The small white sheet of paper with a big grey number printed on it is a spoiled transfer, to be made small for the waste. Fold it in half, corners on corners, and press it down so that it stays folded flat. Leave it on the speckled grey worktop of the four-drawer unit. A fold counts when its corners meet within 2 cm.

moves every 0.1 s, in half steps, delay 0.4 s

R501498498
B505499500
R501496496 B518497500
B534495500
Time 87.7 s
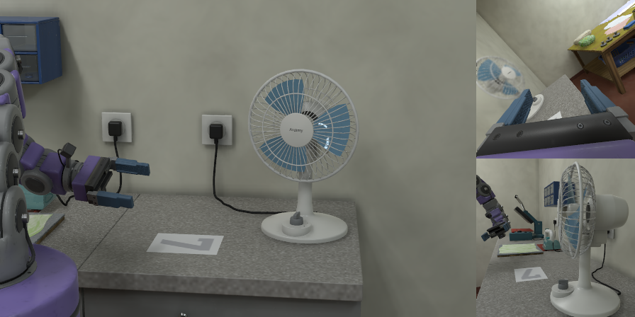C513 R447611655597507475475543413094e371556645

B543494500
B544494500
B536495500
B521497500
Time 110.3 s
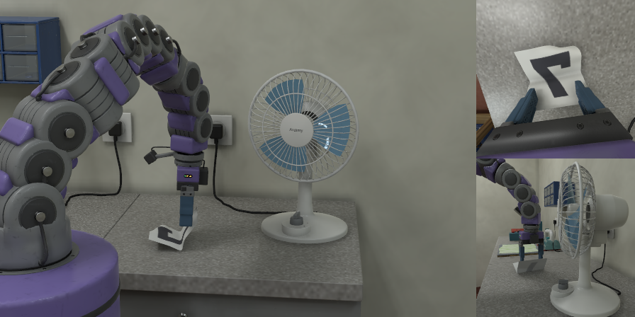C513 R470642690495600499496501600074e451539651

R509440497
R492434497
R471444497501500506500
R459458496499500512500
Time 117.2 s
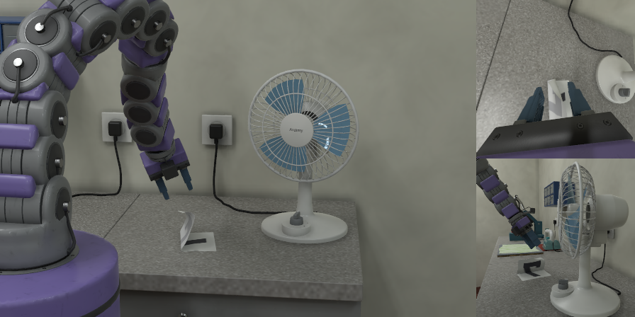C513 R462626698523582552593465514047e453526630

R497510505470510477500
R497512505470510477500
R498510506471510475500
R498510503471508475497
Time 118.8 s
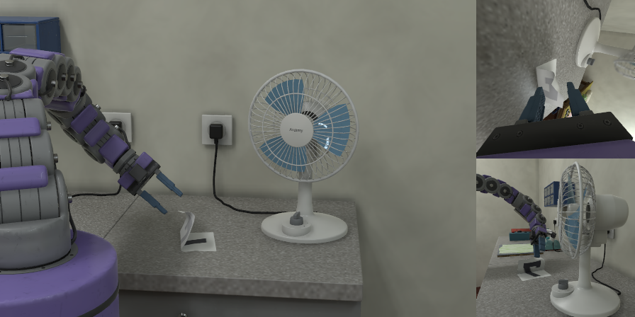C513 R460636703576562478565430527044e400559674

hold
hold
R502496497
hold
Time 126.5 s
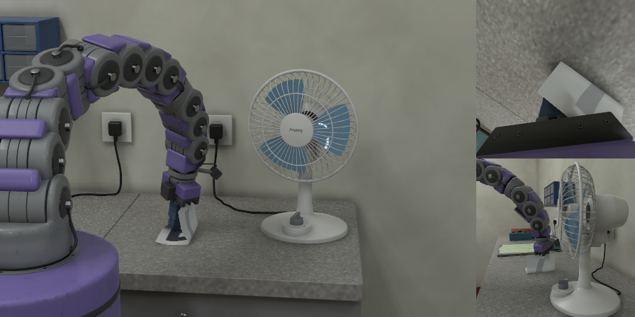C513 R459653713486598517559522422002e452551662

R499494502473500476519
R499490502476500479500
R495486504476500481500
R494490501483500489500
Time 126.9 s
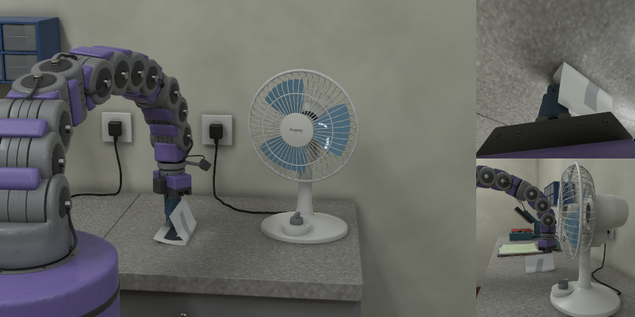C513 R459653713503600495560494420008e440555672

R496496499493500495500
Re485532504
hold
R501494498499500497510
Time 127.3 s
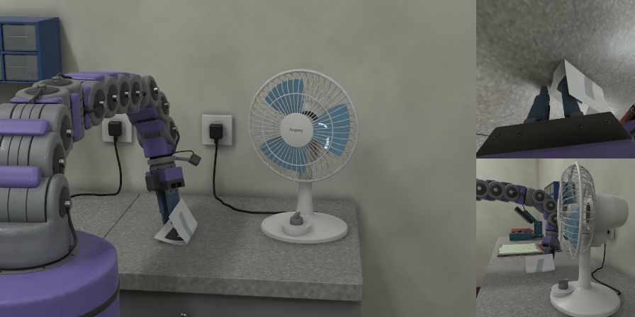C513 R458651715518595476557470424027e430567679

R498488503497498498500
R493476510496498495500
R489472509498500499511e499564504
R487466508504502505500e503532499
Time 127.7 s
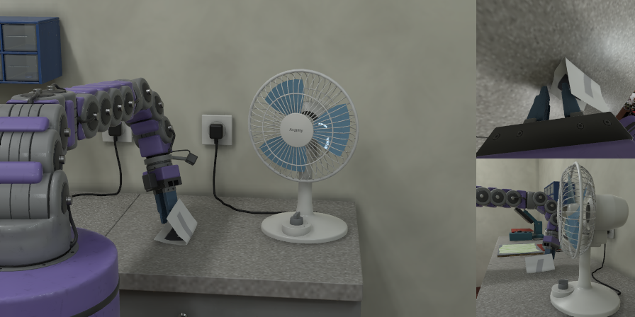C513 R458651715520594473556466425027e427571680

R489462505510500510500e493494493
R496452502515502510512e492454487
R498450496515504510500
R504454491515506510500
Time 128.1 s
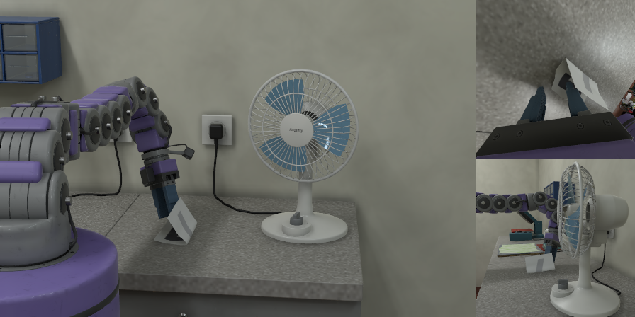C513 R456647718522593471556464426045e426578681

R507458490515508510500
R503466492510506507500
Re514426497
R501496496500500500500
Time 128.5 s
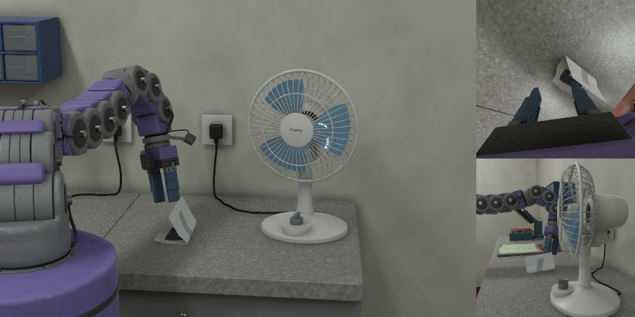C513 R455639719514597480557475422060e424573678

hold
R501492496
hold
R501498498
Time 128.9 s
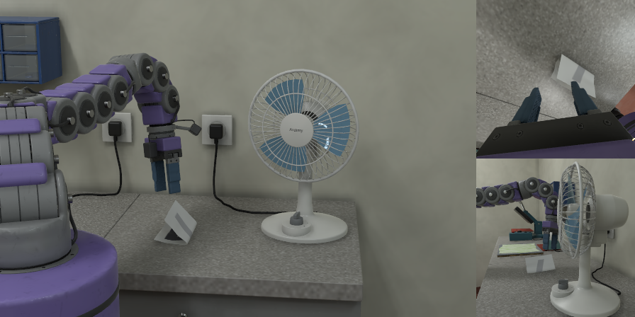C513 R455634718509599487555484418060e425562675

R502496497
R504496498
hold
hold
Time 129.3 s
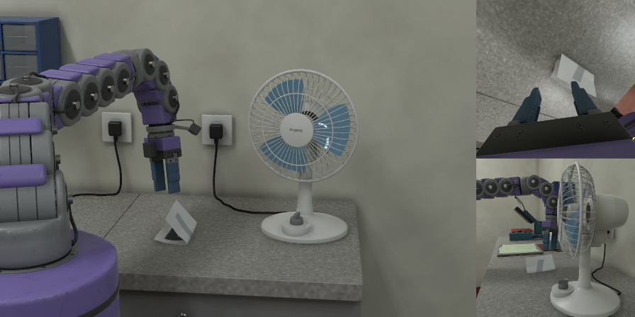C513 R455633718509599487555484418060e426557675

hold
R507498490503516502503e518488495
R514498483507530505505e530478489
R517496478508536506500
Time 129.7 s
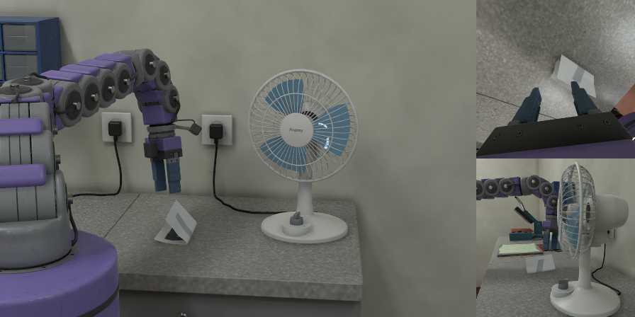C513 R456633718509599487555484418060e426557675

R515494481508536506500
R514496483507536505500
R517498482508536503504
R515498481508536503500
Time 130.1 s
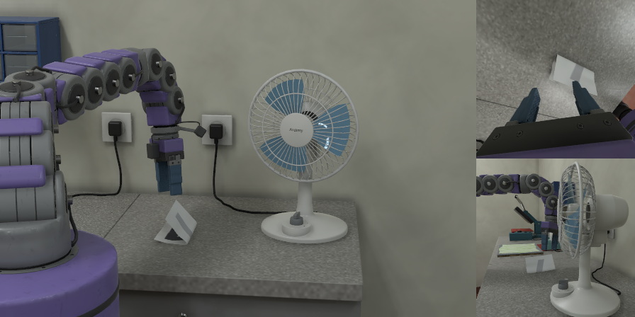C513 R457633716505599489543487411065e429554673

R514496480507536505500
R517496482507536505500
R521500480508536503503e512506482
R539516468506528502500e521516476
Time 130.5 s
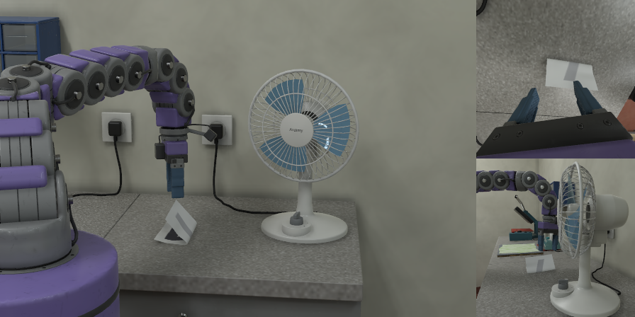C513 R460633713500600494518494402069e434551669

R550534459503518502500
R536544469502510501500
R509542487
R488536499
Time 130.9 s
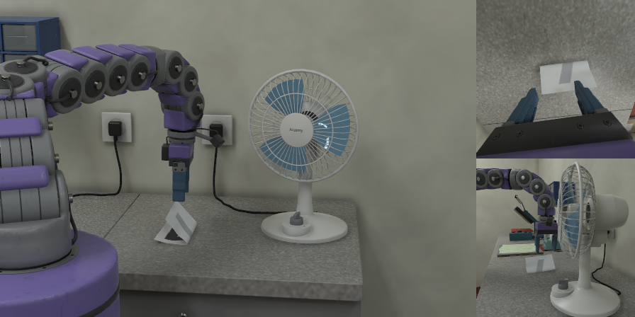C513 R464634709496600499491499400072e437550664

R480532501
R477526501
R480524501
R483522500
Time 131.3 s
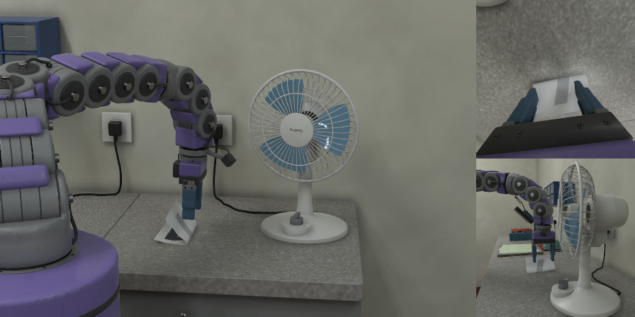C513 R470643705495600501485500401072e442554660

R487518498
R492514497
R496514499
R500514500e497520505
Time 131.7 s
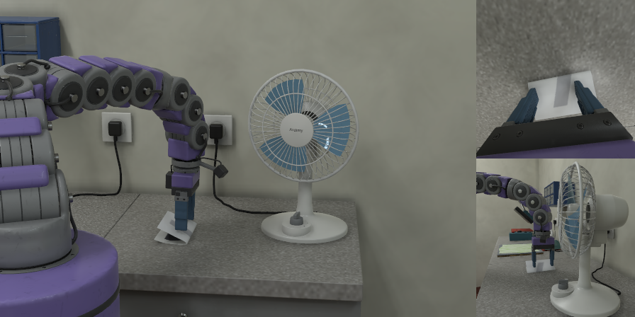C513 R465650706495600501485500401072e440557662

R501510498e497518505
R502506497
R501502496
hold
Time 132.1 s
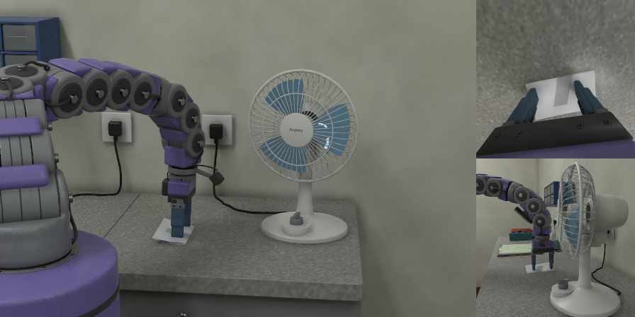C513 R463654706495600500485500401072e439560662

hold
hold
R502504497
R502506497500500500490
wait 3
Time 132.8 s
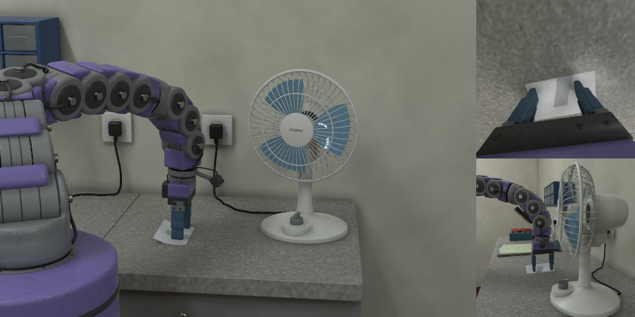C513 R463655706495600501485500401072e439561663

R499506497499500502490
hold
R501506496500500500497
hold
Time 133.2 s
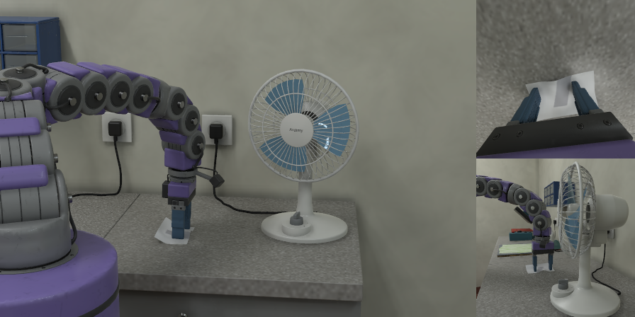C513 R463655706495600501485500401062e439561663

R501506496499500502490
hold
hold
hold
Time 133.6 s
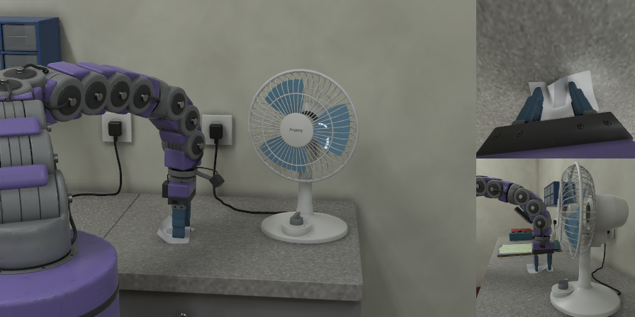C513 R463655706495600501485500401051e439562663

R499506494500500500490
hold
hold
R501508496499500502497
R501508496499500502490
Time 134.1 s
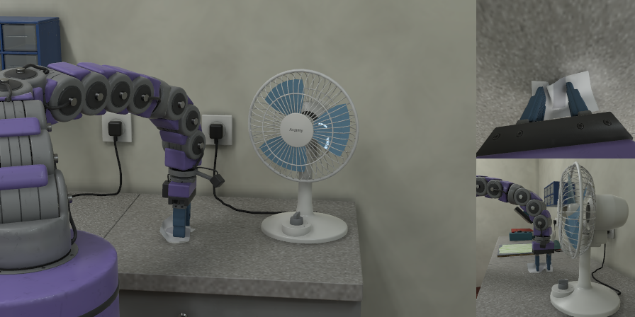C513 R464655706495600501485500401042e439562663

R501506496500500500490
R499506497500500500500
hold
R499506497500500500490
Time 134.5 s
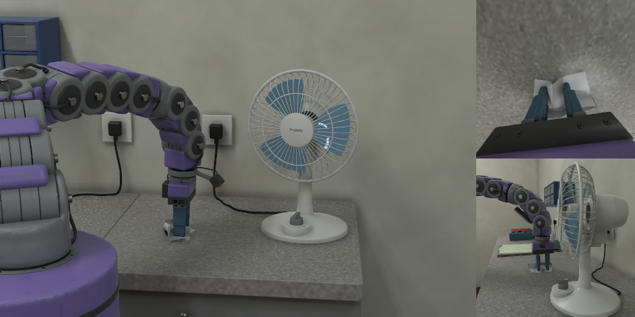C513 R463655706495600501485500401031e439561663

R501506496500500500490
R501506496500500500491
hold
R501506496500500500540
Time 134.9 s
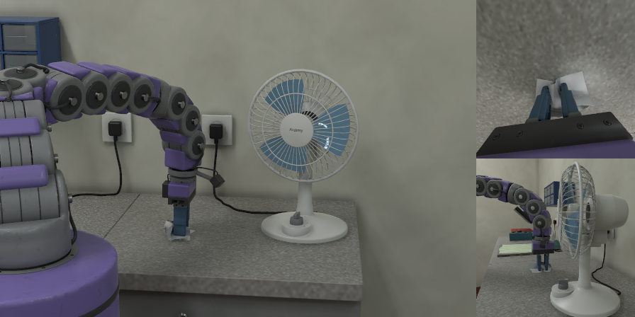C513 R463655706495600501485500401023e439561663

R501506496500500500540
R501506496500500500540
R501506496500500500540
R501506496499500502540
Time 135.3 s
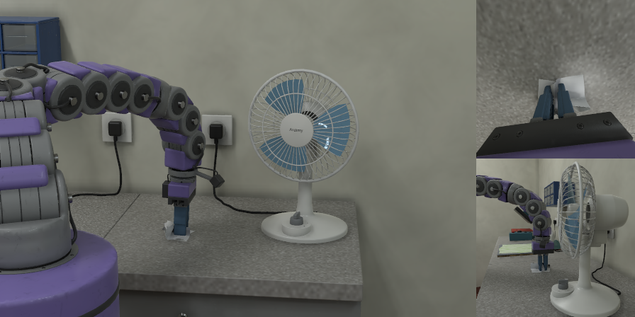C513 R463655706495600501485500401013e439561663

R501506496499500502540
hold
hold
R501506498
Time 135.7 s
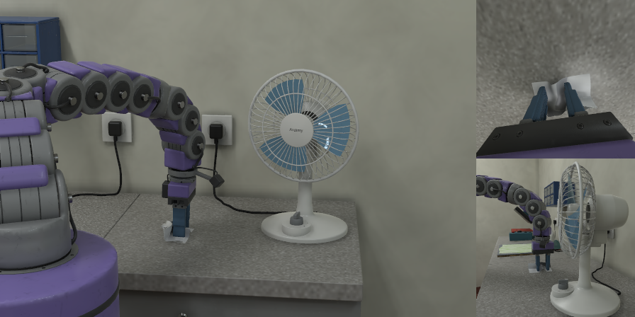C513 R463655706495600501485500401039e439561663

hold
hold
hold
R499494497
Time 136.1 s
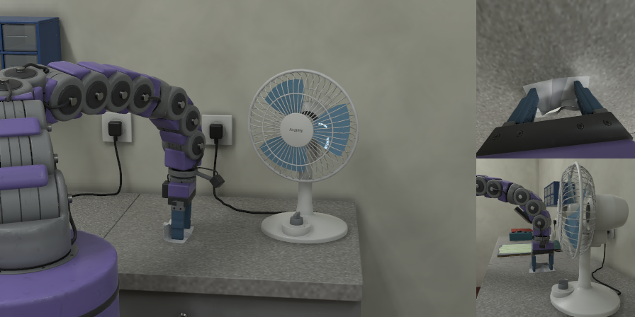C513 R463655706495600501485500401075e439561663

R499480497500500500497
R501464496
R501456496500500500490
R502456497500500500488
R501460496500500500482e496484499
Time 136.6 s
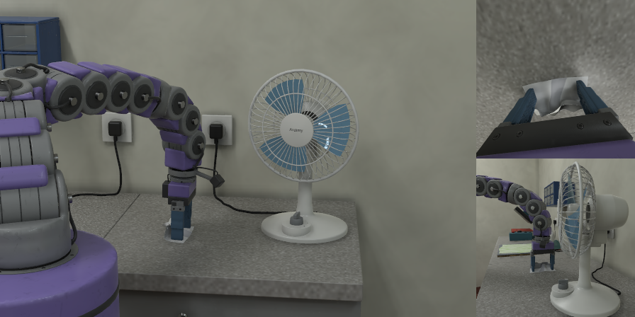C513 R463655706495600501485500401079e439561663

R501468496e493492500
R499476497
R501486498
hold
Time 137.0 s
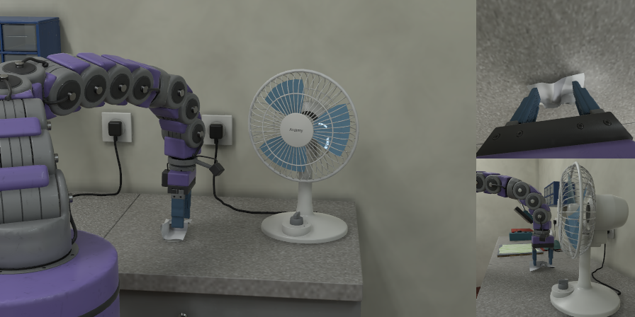C513 R463647706495600501485500401064e439555661

hold
hold
hold
R496498499500500500484
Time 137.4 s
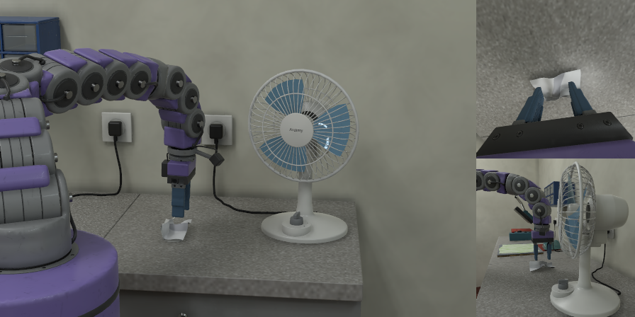C513 R463642706495600501485500401050e438553660

R492500502500500500468
R490502500
R493506500502500501471
R494510498
R496514499
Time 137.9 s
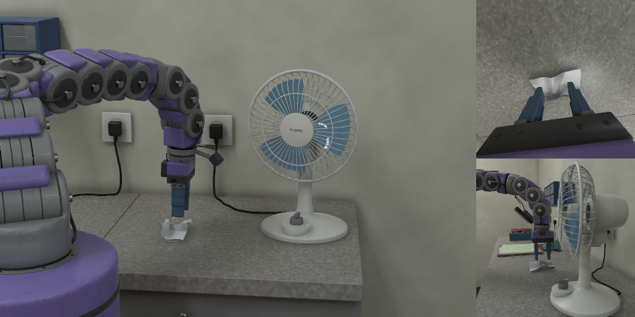C513 R463642706495600501485500401042e438553660

R497520498500500500500
R499526497
R502528497
R502524497
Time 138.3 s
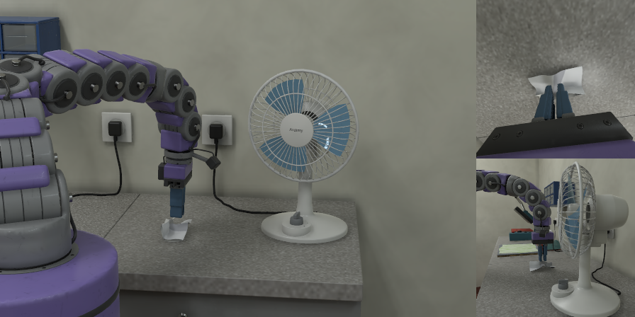C513 R461645707495600501485500401007e437554661

R499518497500500500497
R501514498
R501514498502500501506
R501514498
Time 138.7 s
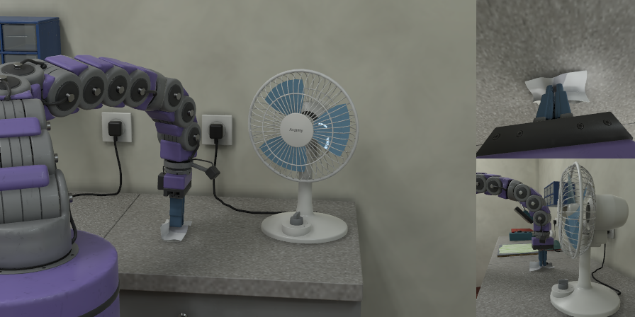C513 R461651707495600501485500401007e437557662

R501508498
R501504498
hold
hold
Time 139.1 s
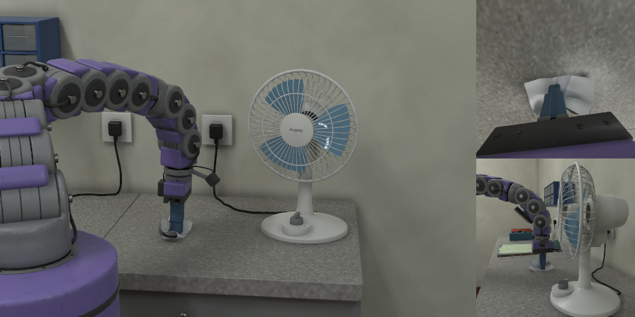C513 R461655706494600501485500401003e438560663

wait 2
R501492498e493506503
R501480498500500500511
R499464497
R496454495498498499519
R489456495494486498500
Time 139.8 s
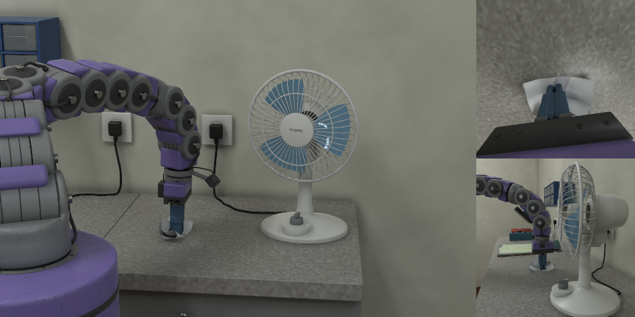C513 R461655706494600501485500401005e438561663

R485466494488474497514
R482472495483470496500
R479472495483468496514
R480472494483468496500
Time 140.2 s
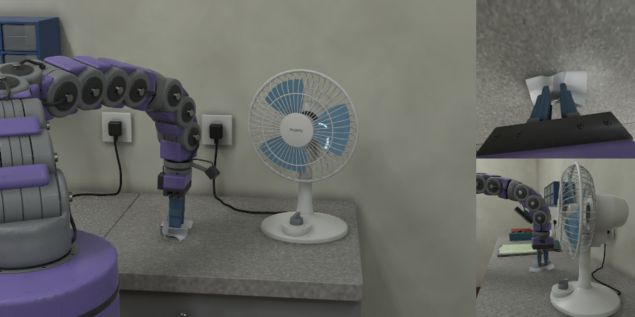C513 R460649707495600501485500401025e437557662

R480472494483468496512
R478476493483468493500e460506526
R477480494483468493508
R475486495482470490500
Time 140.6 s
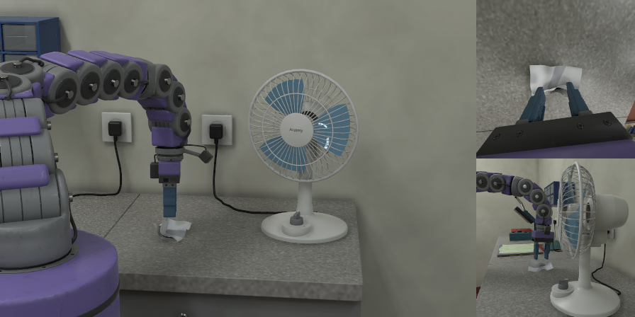C513 R456643706499599490507490401047e432553666

R474492492482470490508
R471494492482470490500
R473492494482470490508
R473492494482472490500
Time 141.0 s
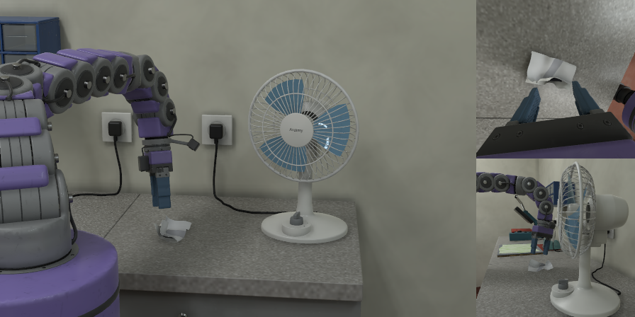C513 R452638705508597478530477407067e425552670

R471492492482472490507
R471492492481470489500
R476494493482472490500
R485496494490484493500
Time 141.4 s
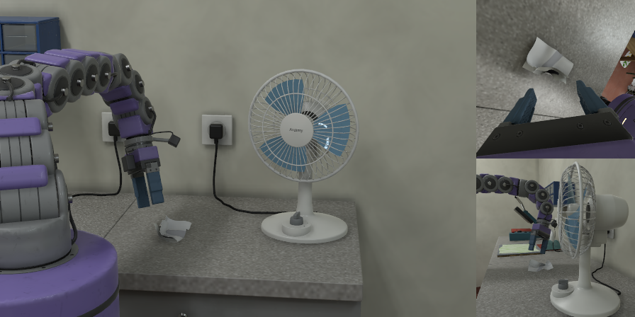C513 R446637704521593469547462420083e415553674

R495496497497494498500
hold
hold
R515498496508494510486
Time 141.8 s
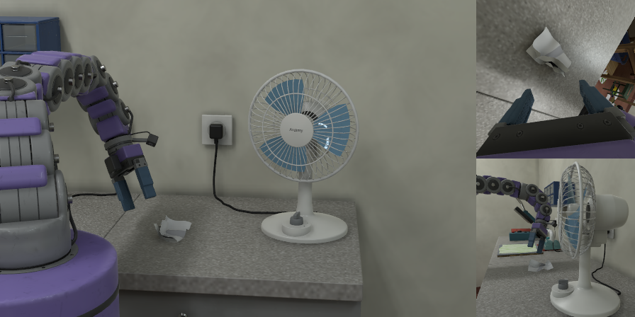C513 R440636703536586463559449438090e405554676

R527496496516490519472
R533490494520488524500
R529492493519486525470
R529492493517486524500
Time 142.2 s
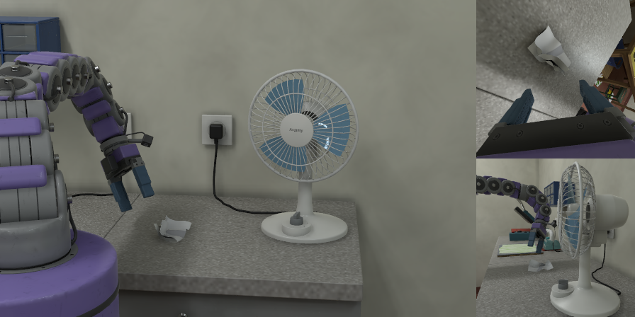C513 R439636703538585463560447441090e404554676

R528494495519488522473
R531498497519486522500
R539504493516484523475
R545512494513480523500
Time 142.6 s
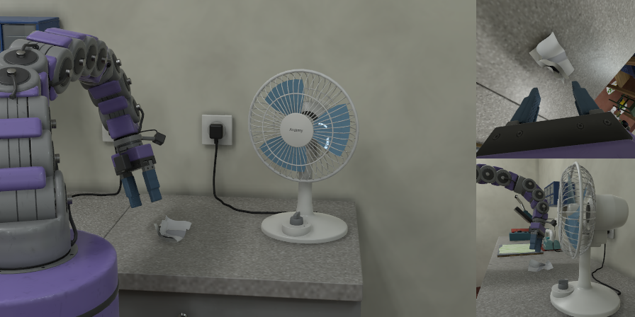C513 R445635702527594477573465441058e417542670

R547512496512480521500
R531508497508488513500
R509500497504496505500
R498496499e507492507
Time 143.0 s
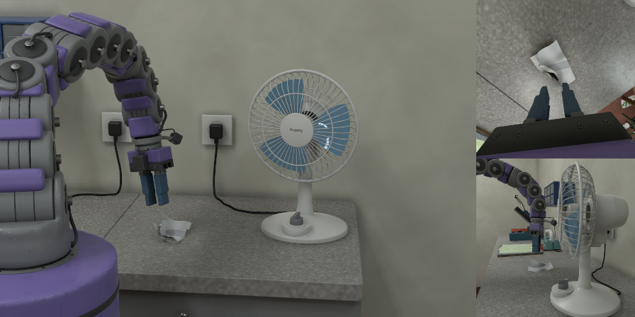C513 R452636702512599491583485447023e432537662

Re507490512
R502498497
hold
R498496499e503496509
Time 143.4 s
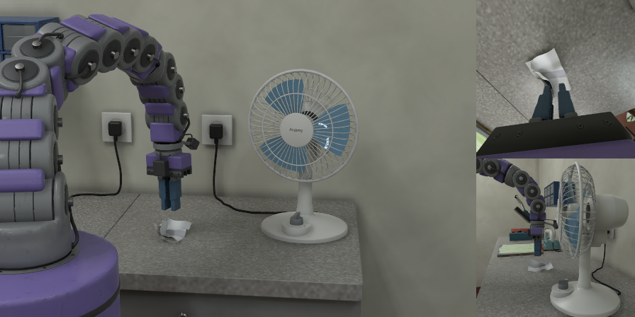C513 R458638702503600498589497455015e442538659

Re503494514
hold
R499496497
hold
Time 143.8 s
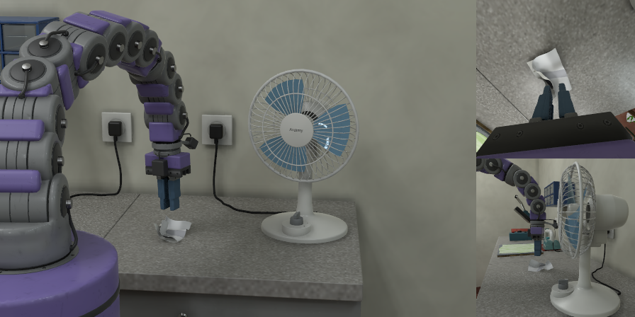C513 R458638702503600498589496454015e442536660

hold
R499496497
R499496497502498501500
hold
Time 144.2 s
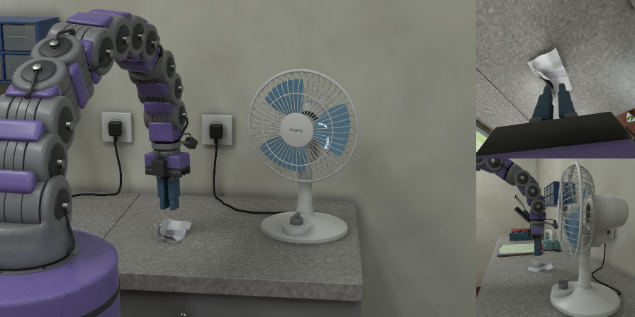C513 R458638702503600498589496454015e442535661

R501496498
Re495506507
Re494506505
R499498497
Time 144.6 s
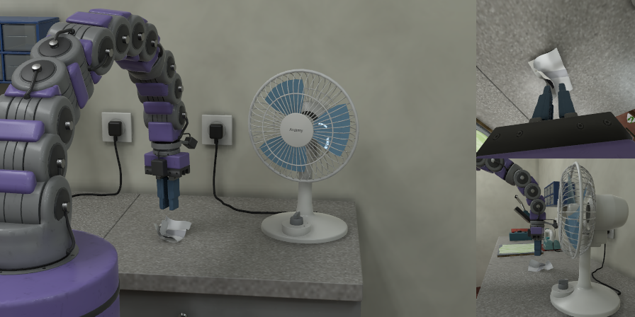C513 R458638702503600498589497455015e442535661

Re494504505
R498496499e491524492
Re503504502
Re497532483
Re501532484
Re507528483
